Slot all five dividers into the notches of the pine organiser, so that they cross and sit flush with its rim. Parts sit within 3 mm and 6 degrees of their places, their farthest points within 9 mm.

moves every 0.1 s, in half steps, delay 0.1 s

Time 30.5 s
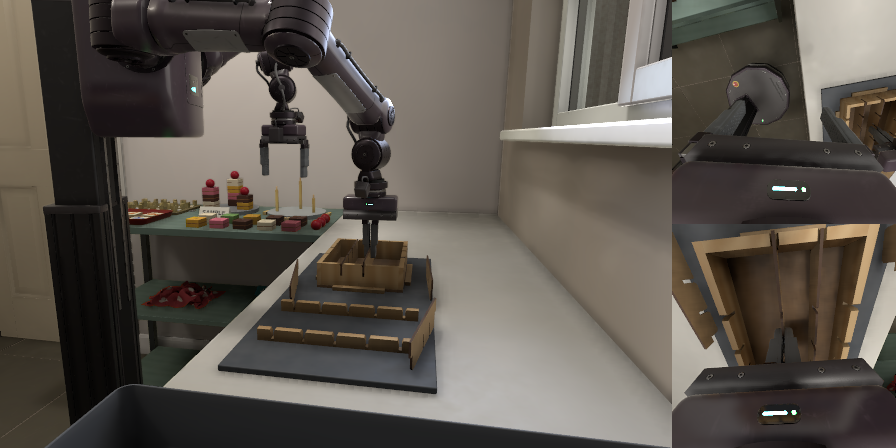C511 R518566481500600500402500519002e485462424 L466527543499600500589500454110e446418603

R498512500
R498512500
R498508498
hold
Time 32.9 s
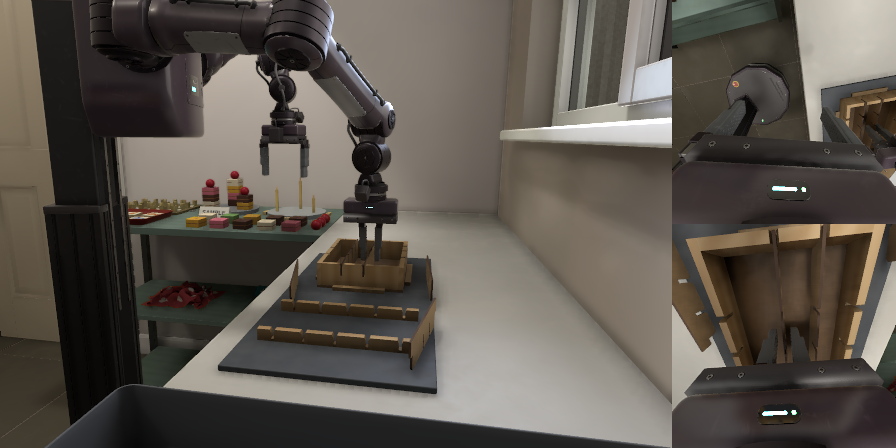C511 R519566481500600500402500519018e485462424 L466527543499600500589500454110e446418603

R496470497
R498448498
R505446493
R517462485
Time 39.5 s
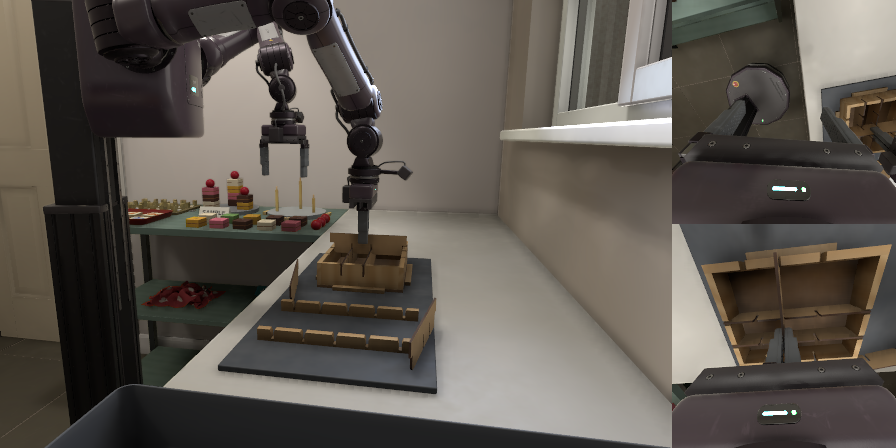C511 R515559486499600501480501402002e486448430 L466527543499600500589500454110e446418603

R498512498
R498512498
R498512500
R498512500
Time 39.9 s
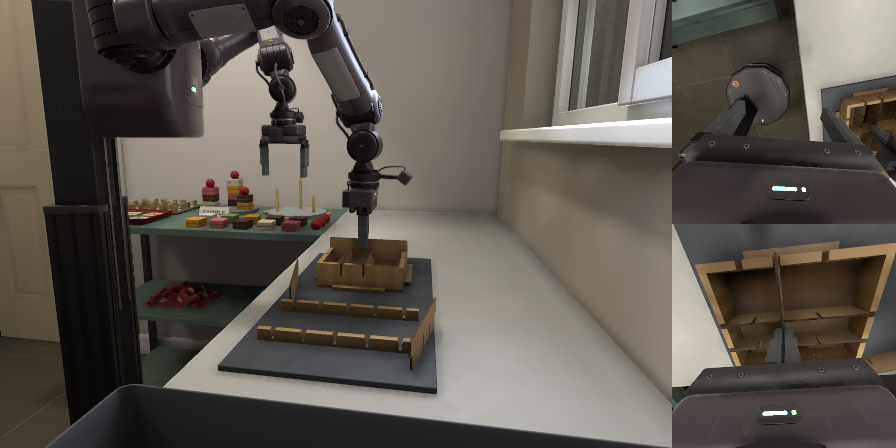C511 R515561486499600501480500402002e486450431 L466527543499600500589500454110e446418603

R498512500
R498512500e502504511
R498512498
R498512498
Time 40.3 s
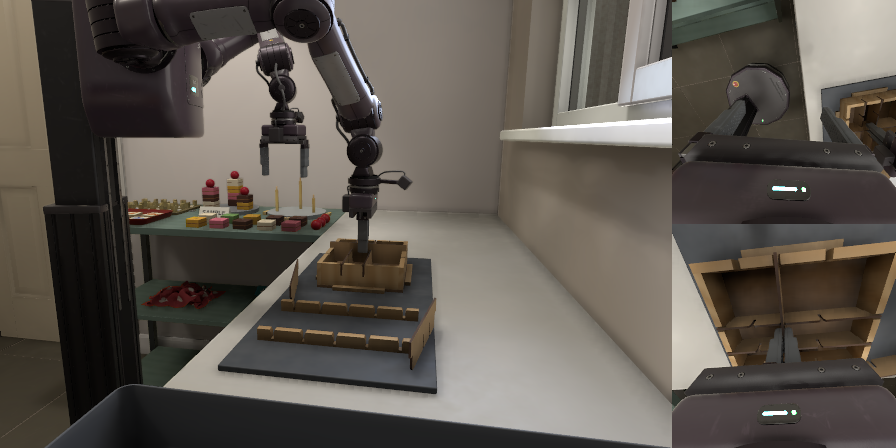C511 R515564486500600500481500402002e486450432 L466527543499600500589500454110e446418603

R498514498
R498512498
R498512498
R498512498
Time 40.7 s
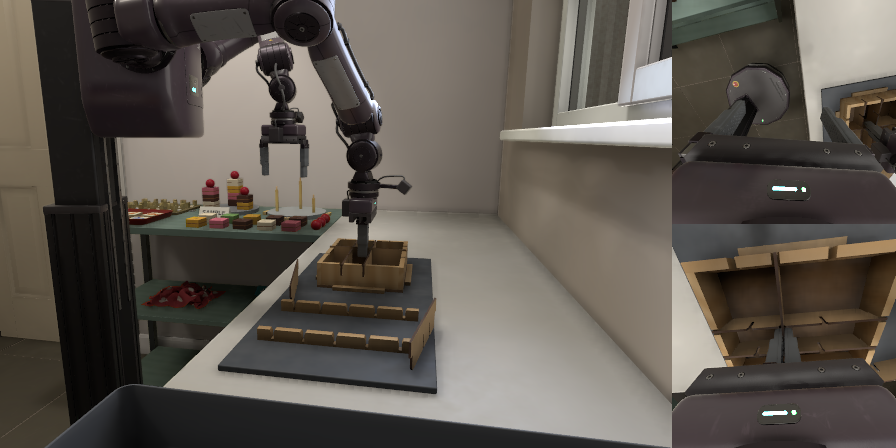C511 R515566486499600501481500402002e486452433 L466527543499600500589500454110e446418603

R498510498
R498508498
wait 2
R500500498
hold
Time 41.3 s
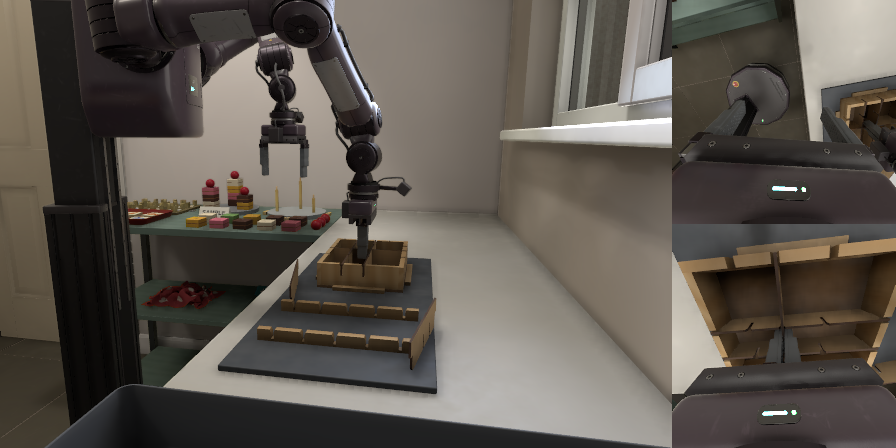C511 R515567486500600501481500402002e486452433 L466527543499600500589500454110e446418603

hold
hold
R498498500
hold
hold
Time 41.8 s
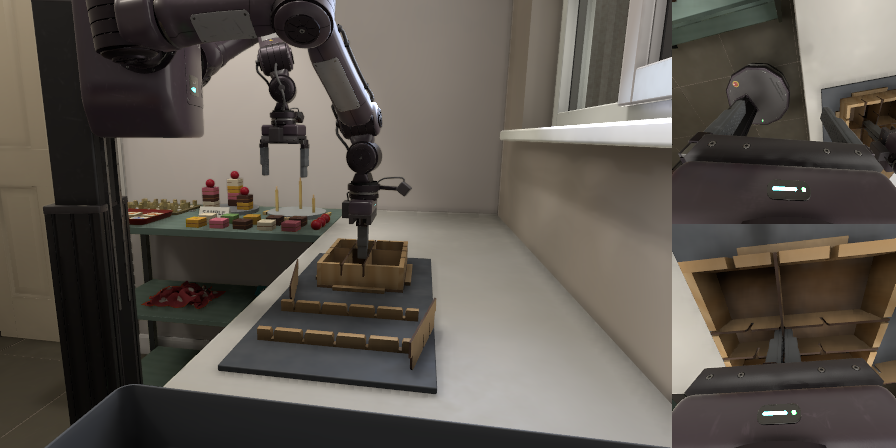C511 R515567486500600500481500402002e486452433 L466527543499600500589500454110e446418603

hold
R498498500500500500516
hold
hold
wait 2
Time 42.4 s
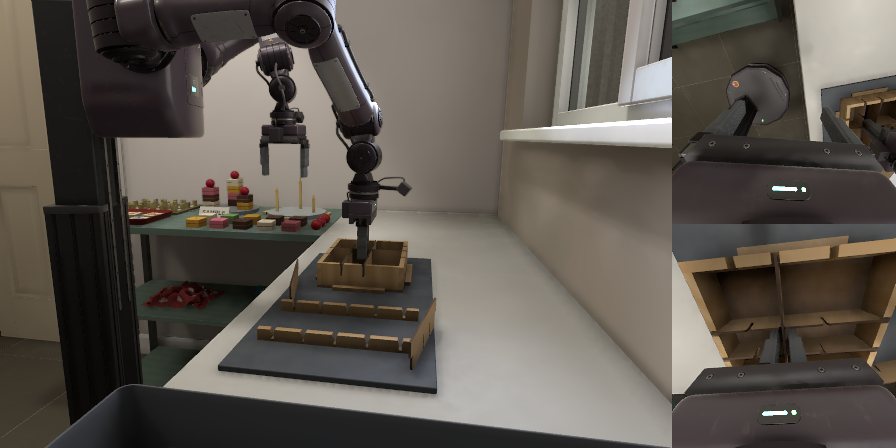C511 R515566486499600500481500402018e487452433 L466527543499600500589500454110e446418603

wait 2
R498494498
R498488498
R498468498
R498448498
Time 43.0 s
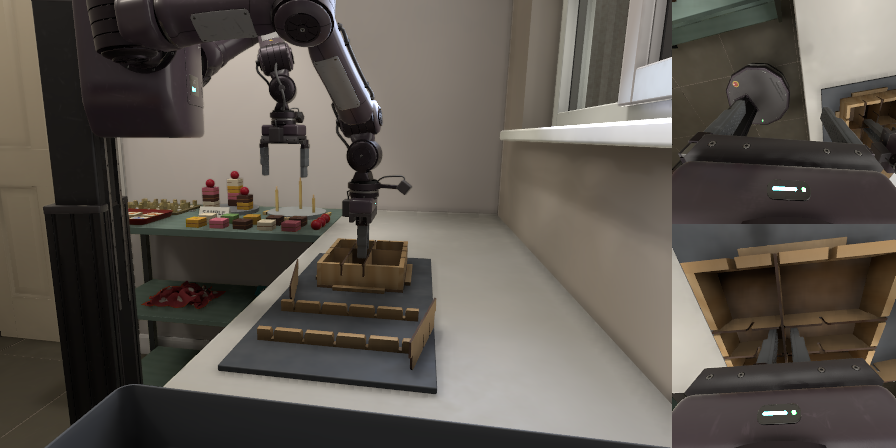C511 R515565486499600500481500402018e486450432 L466527543499600500589500454110e446418603

R500448488500506500500
R501464474500516500500
R508480449500530500500
R513492423500542500500
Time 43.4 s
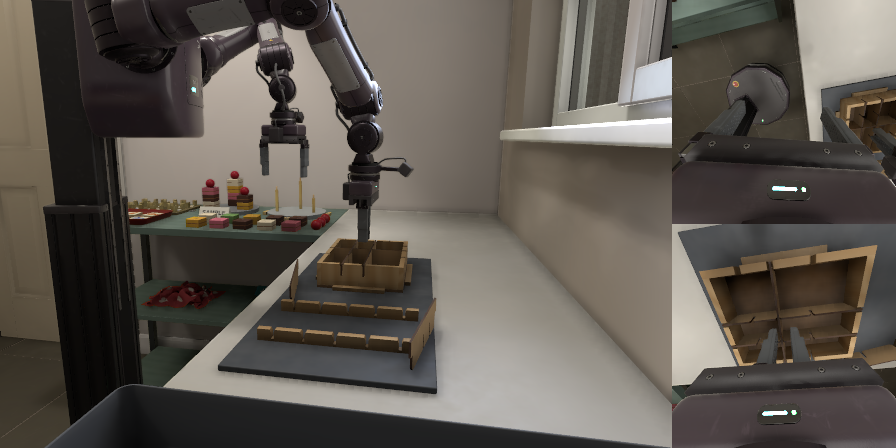C511 R516555480500600500469500405018e484446425 L466527543499600500589500454110e446418603

R516500405500552500500
R516500395500558500500e474504434
R517500391500562500500e471502438
R516498393500564500500
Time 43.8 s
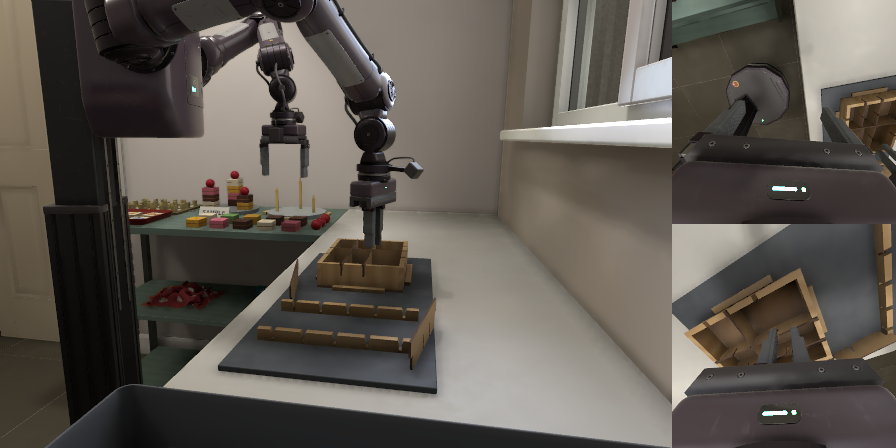C511 R520555458500600501432501427018e478447409 L466527543499600500589500454110e446418603

R518498394500562500500
R518498394498562500500
R518500394498562500500
R516500393500562500500
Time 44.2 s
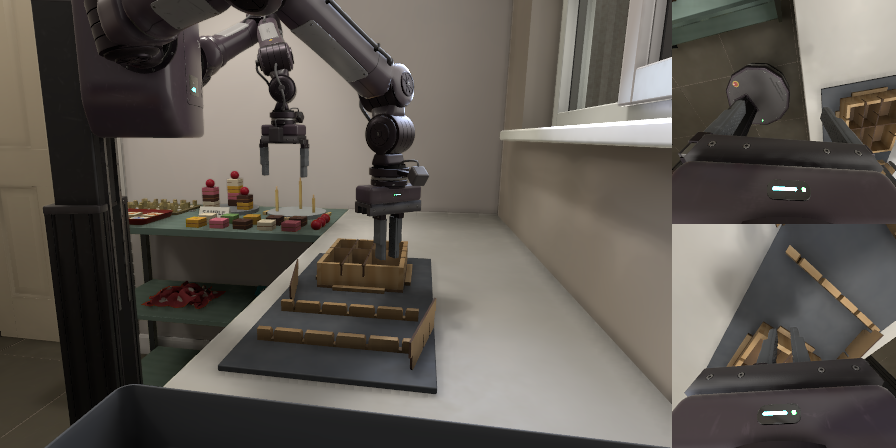C511 R524555438500600500408500461018e471449397 L466527543499600500589500454110e446418603

R516498393500562500500e475508471
R518498394500560500500e483504481
R519498400498558500500e487514483
R516502405498556500500e490528488
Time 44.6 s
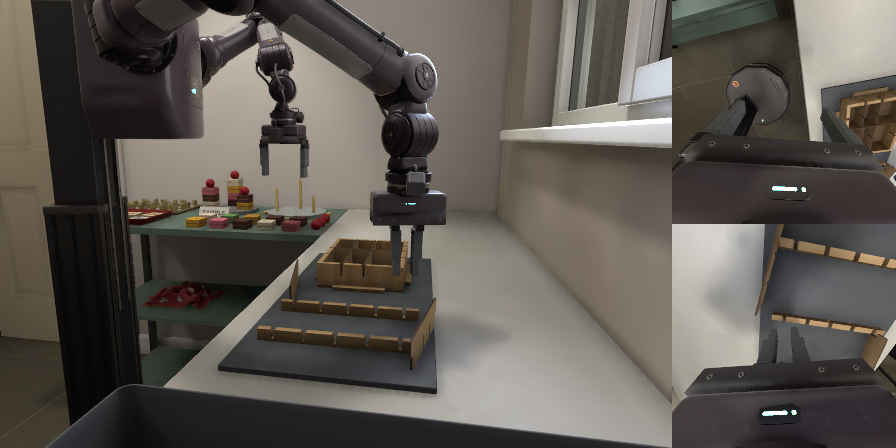C511 R529555414500600501400500507018e465451391 L466526543499600500589500454110e446418603

R511512423498546500500e497526495
R507518444500532500500
R504514468500518500500
R502504490500508500500
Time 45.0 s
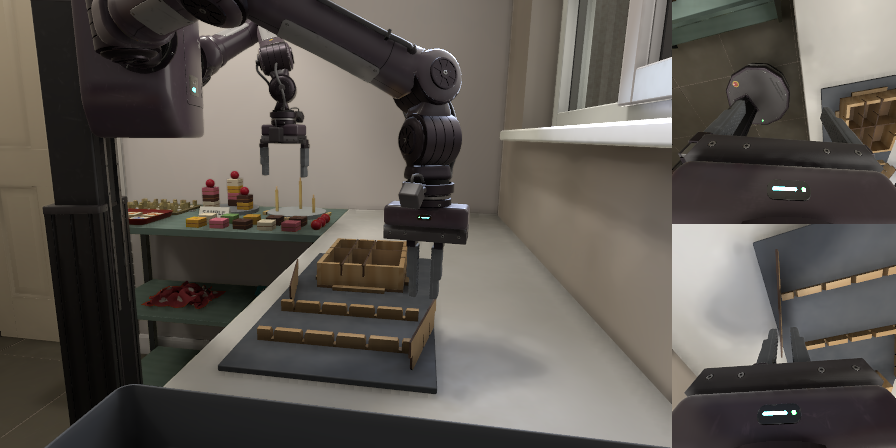C511 R531558398500600500407500537018e465456390 L466527543499600500589500454110e446418603

R500498500
R498498502498500500500
hold
hold
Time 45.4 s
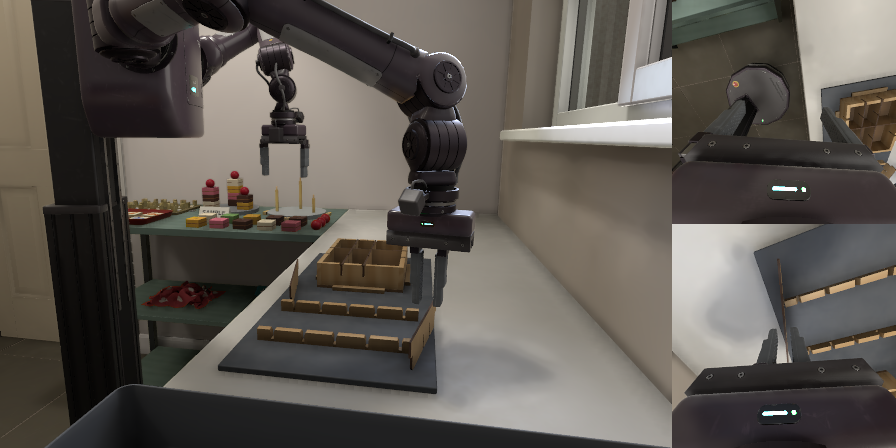C511 R532559398500600500408500539018e465456390 L466527543499600500589500454110e446418603

hold
hold
R495496505
hold
R497496504
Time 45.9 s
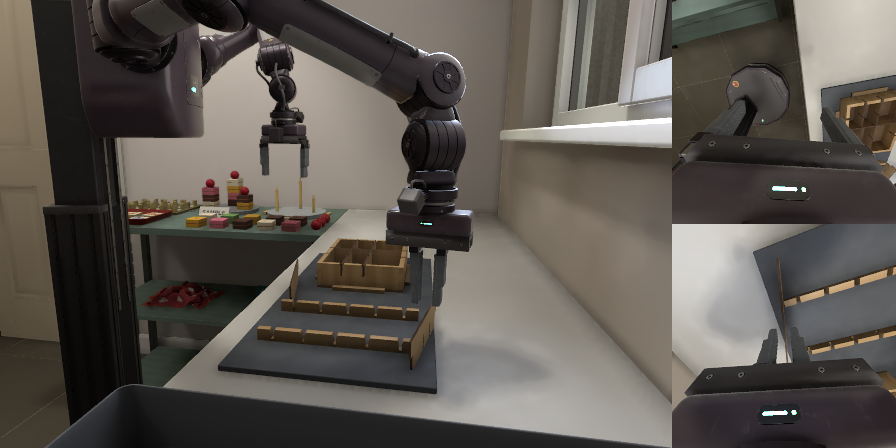C511 R531559398500600500408500539018e465456390 L466527543499600500589500454110e446418603

hold
hold
R498504502
R498512502
R496524501
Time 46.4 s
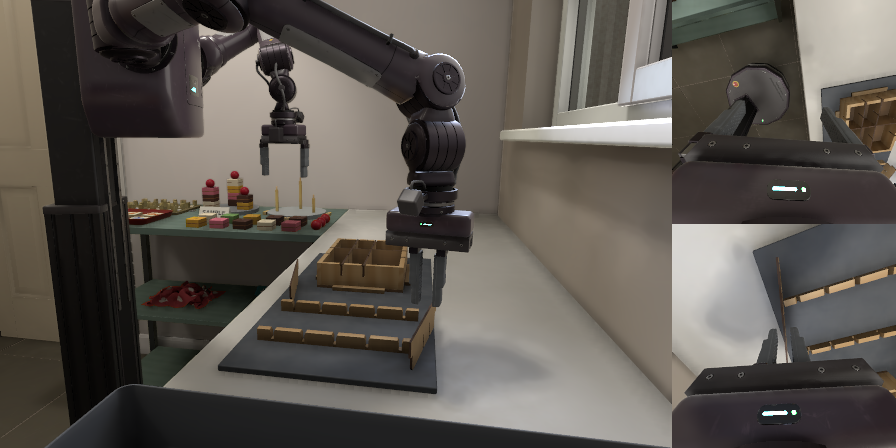C511 R532560398500600500408500539018e465457390 L466527543499600500589500454110e446418603

R498534502
R498534502
R498526502
R498514502
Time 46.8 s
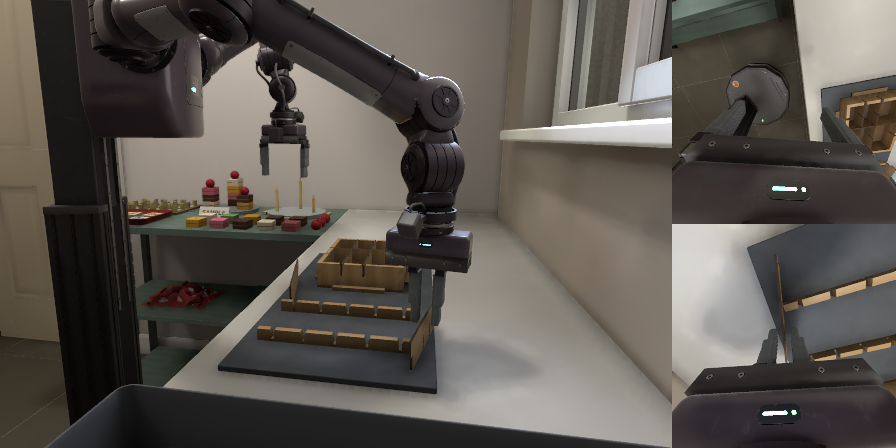C511 R531567398500600500408500539018e467460392 L466527543499600500589500454110e446418603

R498504502500500498482
hold
R498498502500500500500
hold
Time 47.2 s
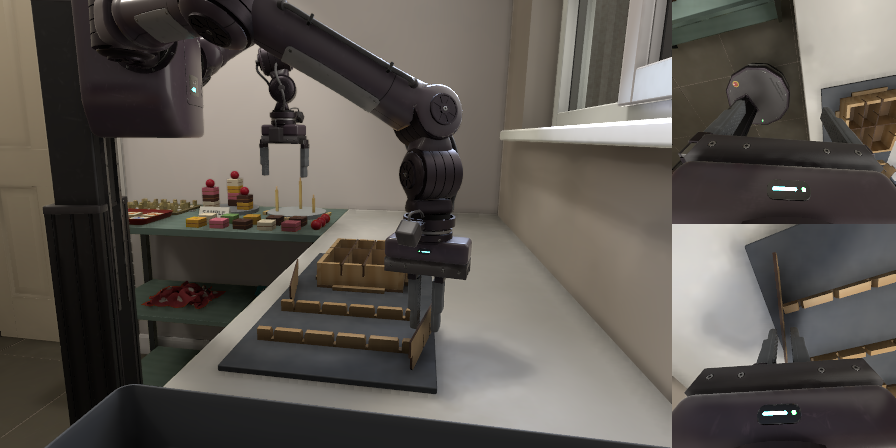C511 R532568398500600500408500539010e467461392 L466527543499600500589500454110e446418603

hold
hold
R496496501
R496486501
R498472502
